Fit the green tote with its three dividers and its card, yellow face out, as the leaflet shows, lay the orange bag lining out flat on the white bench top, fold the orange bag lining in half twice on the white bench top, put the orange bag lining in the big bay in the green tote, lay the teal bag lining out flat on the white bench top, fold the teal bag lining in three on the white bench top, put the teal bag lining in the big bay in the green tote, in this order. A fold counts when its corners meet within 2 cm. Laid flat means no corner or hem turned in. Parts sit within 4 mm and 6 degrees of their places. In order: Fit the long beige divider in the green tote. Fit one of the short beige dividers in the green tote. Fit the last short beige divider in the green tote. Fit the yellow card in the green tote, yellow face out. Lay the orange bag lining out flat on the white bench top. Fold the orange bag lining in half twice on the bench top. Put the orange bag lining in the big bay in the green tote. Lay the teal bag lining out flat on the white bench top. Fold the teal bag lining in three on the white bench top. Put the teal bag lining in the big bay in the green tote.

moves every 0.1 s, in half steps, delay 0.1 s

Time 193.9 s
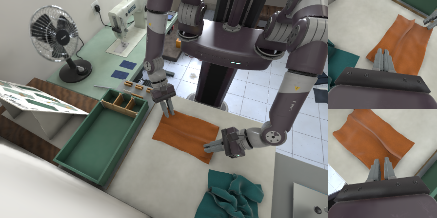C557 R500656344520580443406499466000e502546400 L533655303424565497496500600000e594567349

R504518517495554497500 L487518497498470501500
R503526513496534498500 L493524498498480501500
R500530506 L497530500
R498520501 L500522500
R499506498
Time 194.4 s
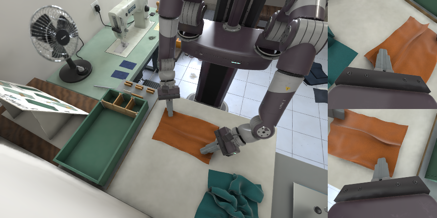C557 R500662346506578438400500490000e507551402 L531661302424564486481500598000e592570350

hold
hold
hold
R482504481 L524506529500512497500
R463506463 L547506559502522496500
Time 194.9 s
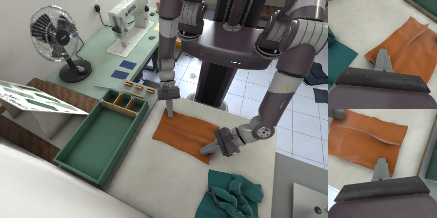C557 R499662345506578437400500490000e506552401 L533661304424564487484501599000e593570351

R459506445 L553506576502510496500
R466506437503502500500 L545506582502490496500
R475506430 L535506588503480495500
R485506424 L523506593503480495500
R500506416 L509506594503480495500
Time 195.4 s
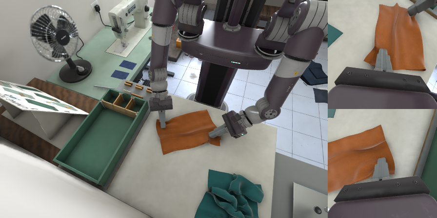C557 R491662328506578438400500491000e502555392 L543661324427566482477501597000e598561364

R515506412 L498506593503482495500
R532506413e514518473 L484506592503500497500e482482544
R540506420 L474506584503518497500
R527506446 L480506554503518497500
hold
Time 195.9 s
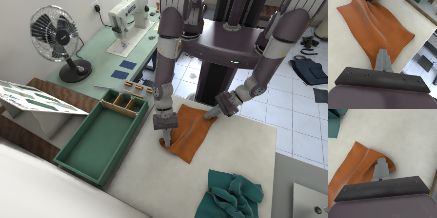C557 R497662309505579439400500491000e508561382 L540661344429568482477501597000e595557375

R502506496
hold
R502506499
hold
R502502499 L501502504
R501478502 L500480503
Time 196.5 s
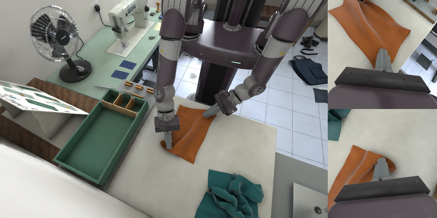C557 R497662308505578438400500491000e508561382 L540661344428568483478501597000e595557375

R502452506499494498517 L497456497500504500517
R511446525495466497500 L491450474500520503500
R523464552492434496527 L490466451500538503533
R528482571492414494500 L486482431501550502500
R530490579492406491519 L487490422503552503520
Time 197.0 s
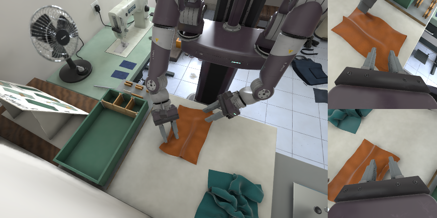C557 R501652317531575441411500454037e501553387 L537652335426567501501500600036e595553365

R529492588492404491500 L490492422501554504500
R527490587492410491500 L495492431500550503500
R517492561495442494500 L499496459498532501500
R508498528499474496500
L501498502
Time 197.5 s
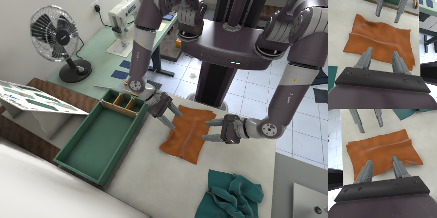C557 R507651332563570466453500412056e493556388 L536651321429565526535500594056e594562349

hold
R498498501501500502500 L501502502500500500500
R497504500501496504500 L503516500499508498500
R496510501502492506500 L502530499499514498504
R494514502504492507500 L502538499499518498500
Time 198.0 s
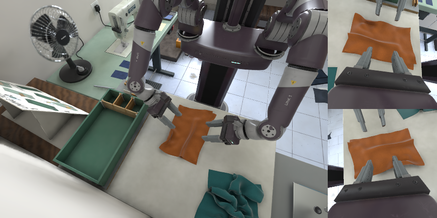C557 R506652333563571469456500410056e493557387 L536654321431566529539500592060e593565347

R494514502505492509500 L503536500499516498500
R496508501 L503522503499510498500
hold
L501498502
hold
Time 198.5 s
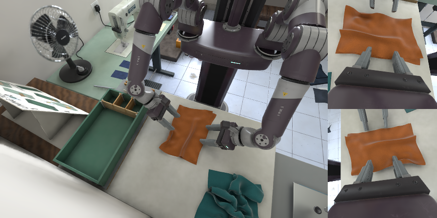C557 R505654333561574473459500409056e493558386 L536659321434567534547500589060e591570345

hold
hold
hold
R504500502
hold
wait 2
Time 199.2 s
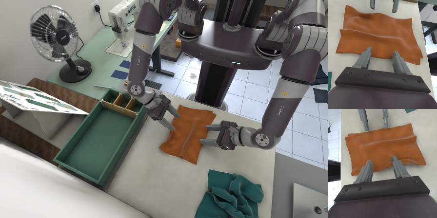C557 R505655333561574473459500409056e493558386 L536659320434567534546500589060e592570345

R500508503 L501502502
R500518503 L501506502
R501524502 L501506502
R501524502 L501506502
R501524502498498501500 L501506502500498500500
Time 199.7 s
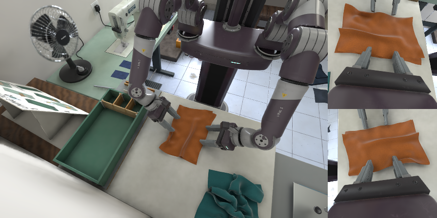C557 R505659333561574473459500409056e492562384 L536661320434567534546500589060e591571344

R501522502 L501506502
R501512502 L501508502
R501506502
hold
hold
R501506502500500500490 L500508503500500500490
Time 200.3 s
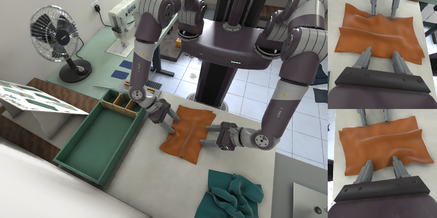C557 R505662333561574473460500408056e491564383 L536661320433566534546500589060e592572344

R503506500500500500490 L501508504500500500490
R503506500500500500490 L501508502499500498490
R501506502 L501508502500500497490
R501506502
L500508503499500498497
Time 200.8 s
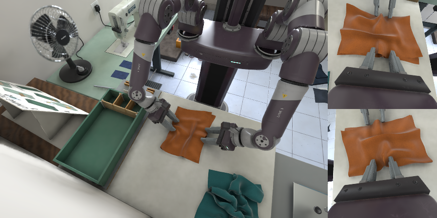C557 R505662333562574473460500408036e491564383 L536661320433566535546500589041e592572344

hold
hold
hold
hold
R501506502501500502490 L500508503502498499490
R503506500500500500490 L501508504500498500490
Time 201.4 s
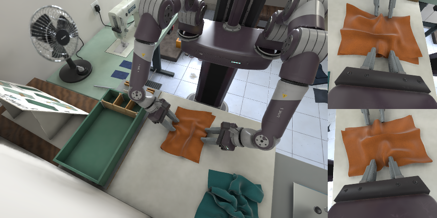C557 R505662333562574473460500408026e491564383 L536661320433566534546500589028e592572344

R503506500500500500490 L501508504499500498490
R501506502500502503490 L500508503500500497490
R501506502500502503492 L500508503500500497491
R501506502500500500492 L500508503500500500491
L500506503499500498493
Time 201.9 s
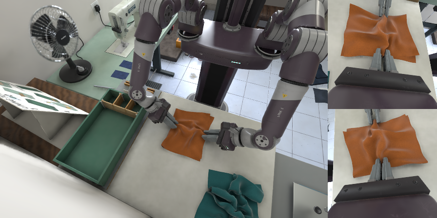C557 R505662333562574472460500409008e491564383 L536661320433566534546500589013e592572344

R501504502501500502500 L501506502500500497493
L500504503500500497495
R501502502501500502495 L500504503499500498495
L500504503499500498495
hold
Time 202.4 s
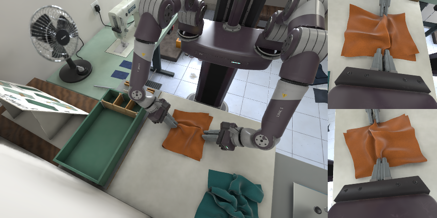C557 R505661333561574473460500408003e491564383 L536661320434567534546500589010e591571344

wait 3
R503486503 L503488503
R500470503 L503472503
R498458501 L502460499
R497454500 L502456499
R495448494 L501450492
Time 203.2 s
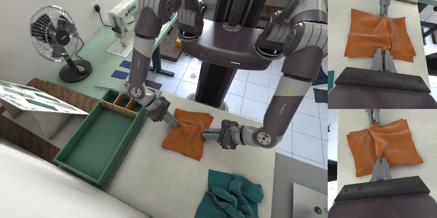C557 R505655333561574473460500409003e493558386 L536655320434567534546500589010e592566346

R491444486 L496442483
R487440482 L492440478
R485438479 L491438476
R486438478 L488440476
R485440476 L487442475
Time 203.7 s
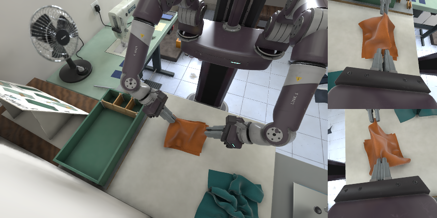C557 R502640328561574473460500409003e494552388 L535640315434567534546500589010e593559347

R484442474 L482442473
R484446474 L484446474
R490466485 L490466485
hold
R501498502
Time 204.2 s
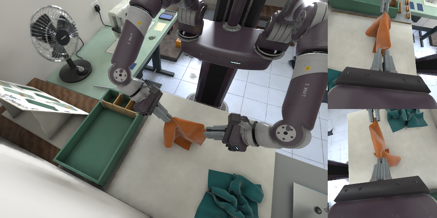C557 R498629322561574473460500408003e494550388 L531628309434567534546500589010e592558346

hold
L501498502
hold
hold
hold
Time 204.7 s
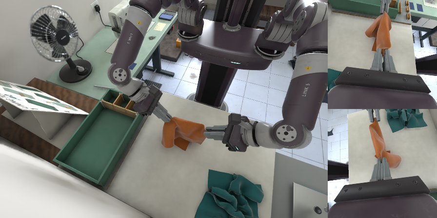C557 R498629322561574473460500408003e494550388 L531628309434567534546500589010e592558346

hold
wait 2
R495512504500504503500 L472470498500492500500
R490524503501506504500 L443442491500484500500
R485530504501508504500 L429434490500482500500
R485532504501510504500 L427444485498480501500
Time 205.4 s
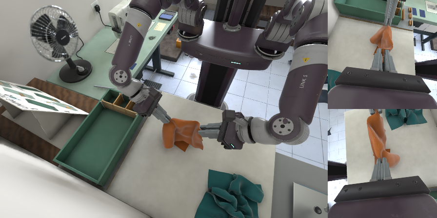C557 R496633323559576471457500410003e493551388 L521619307432567529538499592010e588555349

R487534503501512504500 L427466478498476501500
R487532500503514503500 L423488471498470501500
R487532500503516503500 L419512463498466501500
R487532500502516506500 L420530460497464503500
R487532500501516504500 L428544461497466503500
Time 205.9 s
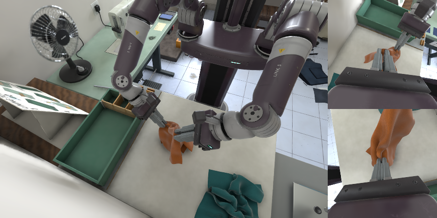C557 R492642323553578466446500416003e492554388 L501618299427568510513499599010e579559349

R490528501501514502500 L441552464497468503500
R493526501501512502500 L453564466498472504500
R494524500501512502500 L463570468498476504500
R496522501501512502500 L470574470498478504500
R496520501500512500500 L474576475498478504500
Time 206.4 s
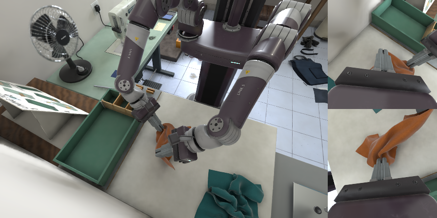C557 R490649322547579461436500423003e491557387 L488635291426567494491499600002e570574347

R498518501498508501500 L480572480497480503500
R498518501498506501500 L486564483497484503500
R500518503500504500500 L490560488497488503500
R500518503500504500500 L493554488498490504500
R503510503 L496534493498492504500
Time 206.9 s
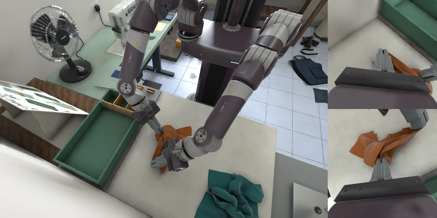C557 R488655321544579457431499428003e490559386 L483653287426565485479499598002e567588346

hold
L503498497
Re494500492
hold
hold
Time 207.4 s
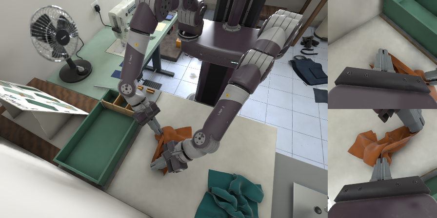C557 R488655321544579456430499429003e490559386 L483655287425565484478499597002e567590346

hold
R505496506502498499510 L503496497497498500510
R505496506502498499519 L502496496497498500522
R504494505 L503496497
R503490503 L506492500
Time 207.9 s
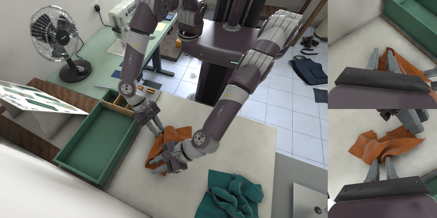C557 R488655322544579457430500428022e490559386 L483654286426564482477500597024e566590346

R502470506499500498500 L517470504500502500500
R506448510497504500496 L529448510500502497495
R522446513495510497500 L538442515500504497500
R541458515492514494492 L547450518500506497490
R563480515489518491500 L554466520503508497500
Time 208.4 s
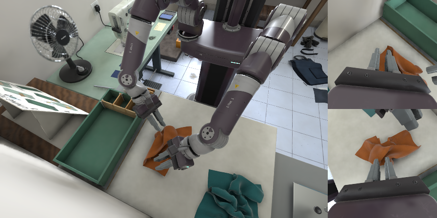C557 R492645324543576451426499433010e493550391 L490644288426565484479501598009e571576348

R580498514487520488491 L556478520503508497491
R585512514484524487500 L559486521500508497500
R580520514485524489500e537506498 L556490520500508497500
R567530511491514492500e528516484 L554496520502508499500
R553542507 L552502519502508499500
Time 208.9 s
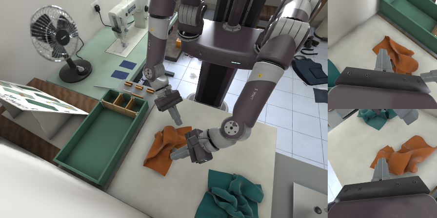C557 R512649327539566436415500448000e503549392 L504640293426566489485501599000e579567349

R547554503 L550508518502506499500
R540556501 L544510515502506499500
R525548502 L530510511
R510534502 L518508509
R501516502 L505504506
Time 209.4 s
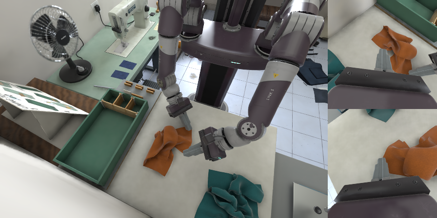C557 R520661327540565436415500448000e506559386 L513643295426567492489500599000e584565350

R500506503
R500506503
hold
R498506507 L503500503
R487506534504498502500 L510502512
R476506565505494503500 L518502521500502500500
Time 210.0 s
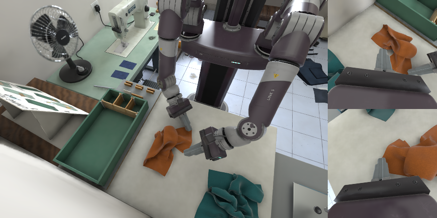C557 R520661328540565435415500447000e505558387 L514643296426567492489500599000e584565350

R472506581505492503500 L522502526
R470506583505492503500 L523504528500502500500
R469506581507492502500 L522506526500502500500
R470506583507490502500e468494545 L522506526500504500500e507494505
R470506583505490503500 L522506526
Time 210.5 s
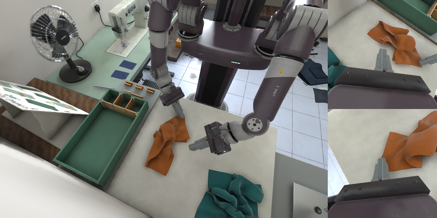C557 R512661347543567439418499442000e495555397 L519645302426567493491500600000e588562353

R473506577505492503500 L521504524
R483506551507494502500 L514500517502502499500
hold
hold
L500500500
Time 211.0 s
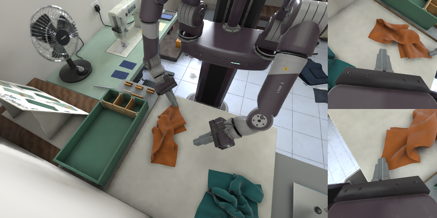C557 R507662359545569443421499438000e491554403 L523646306426567494492500600000e589560355

hold
L498500507
L492504525498492501500
L487510547500486503500
L485514560500484503500
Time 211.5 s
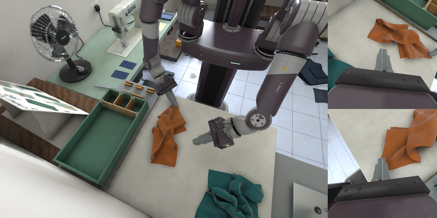C557 R507662359545569443422500438000e491554403 L522647309426567492489500599000e588559359

L485516560498482501500
L485516560498482501500
L485516560500484503500
L483518551500486503500
L480524538500488503500
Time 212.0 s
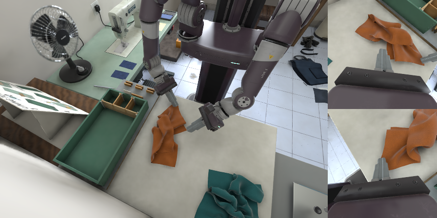C557 R507662359545569443422500438000e491554403 L518651324427565480473500596000e587560372

L473532520500492500500
L470538504
L482538500
L494532500
L500516500
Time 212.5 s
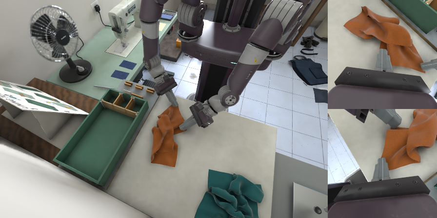C557 R507662359545569443422500438000e491554403 L512661328428565476469500595000e583569372

hold
L501508502
hold
L507508502
R501504504 L533508501502504499500
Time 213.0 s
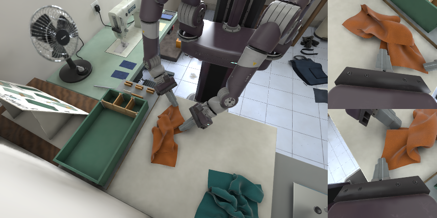C557 R507662359545569443422499438000e491554403 L512661328427564476469501595000e583569372

R501504507 L562508500502510496500
R501504507 L580508498503512495500
R501504507 L582506501503512495500
R499504508 L579506507503510495500
R501504510 L576506512502510496500
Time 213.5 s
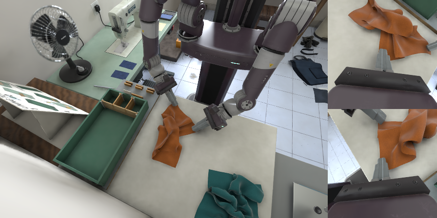C557 R507662361545569443422500438000e491554404 L529661327426565483477501597000e592565369

R501504510 L573506522502512496500
R501504510 L571506532502512493500
R499504508 L569506541502512493500
R499504508 L567506548503512495500e530482501
R499504508 L564506551502514496500e528482500
